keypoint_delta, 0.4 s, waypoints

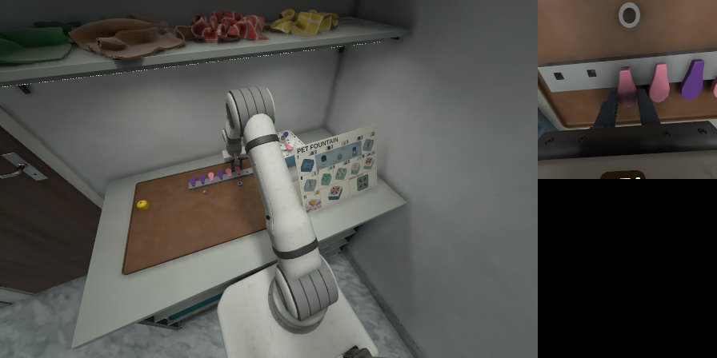R -165 666 690, -6 99 16, -94 0 -34, 27. Base. Camera 706, 0 74 67, 100 0 0

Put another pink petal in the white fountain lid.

R540436536474500492526500510 B500500500
